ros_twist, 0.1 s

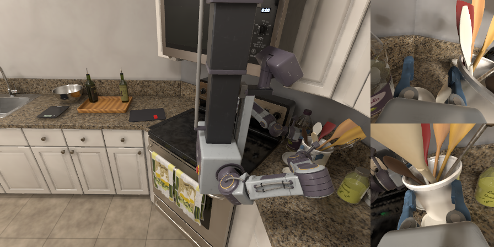R 467 19 200, 76 64 -14, 64 -76 -1, 72. L 544 168 198, 97 -21 -7, -22 -98 -1, 69. Base. Camera -154 -750 794, 1 87 -50, 100 0 1

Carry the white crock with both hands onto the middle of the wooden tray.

right_twist: {linear: {x: -0.004, y: 0.000, z: -0.003}, angular: {x: 0.00, y: 0.00, z: 0.00}}
right_gripper: {position: 0.072}
left_twist: {linear: {x: 0.000, y: 0.000, z: 0.000}, angular: {x: 0.00, y: 0.00, z: 0.00}}
left_gripper: {position: 0.072}
cmd_vel: {linear: {x: 0.000, y: 0.000}, angular: {z: 0.00}}
